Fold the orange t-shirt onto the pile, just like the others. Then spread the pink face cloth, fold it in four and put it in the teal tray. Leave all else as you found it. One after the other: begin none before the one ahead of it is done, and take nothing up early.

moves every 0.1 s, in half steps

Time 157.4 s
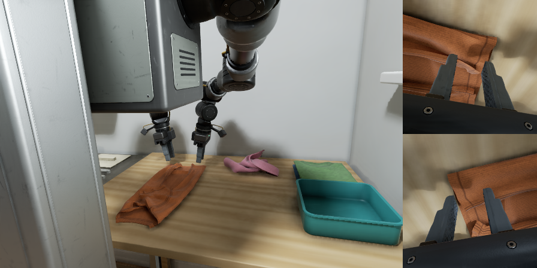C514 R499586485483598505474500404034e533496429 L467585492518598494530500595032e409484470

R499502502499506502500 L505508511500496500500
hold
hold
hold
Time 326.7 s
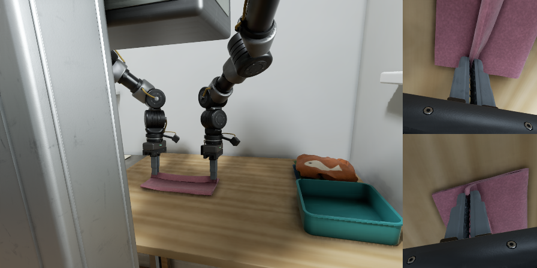C514 R512590446496599485471485406004e537485413 L455590464495599485471485406004e419478454

R501508506503500500510 L501508506503500500510
R502506504506500499504 L500504503506500499504
R500504503507500497509 L500502503507500497504
R500502503507500497500 L502502504507498497497
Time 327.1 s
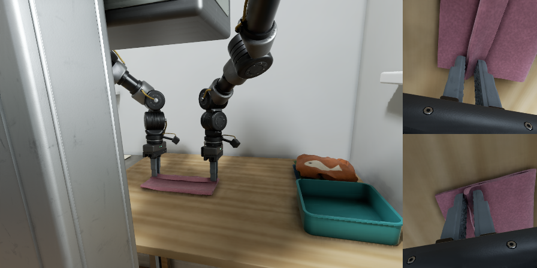C514 R512591447497599489470489405006e538485413 L455592465496599489471488405007e418479454

R500500503507500497513 L502502504507500497512
R502500504507500497500 L500502503507500497500
R502502504507500497507 L502500504507500497516
R501502506508500499500 L502500504507500497500
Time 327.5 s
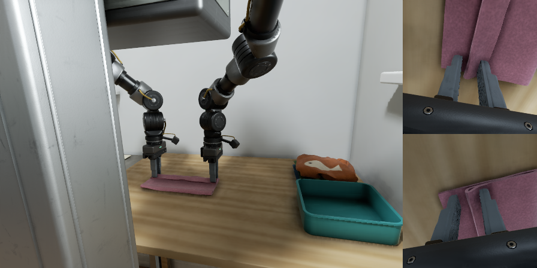C514 R512592448499600494470494405026e541485412 L455592466498600494471494405027e416479454

R503500507508500499507 L501500506508500499507
R503500507506500499500 L503500507508500499500
R502500504506500499500 L503500507
L500500503501500498500
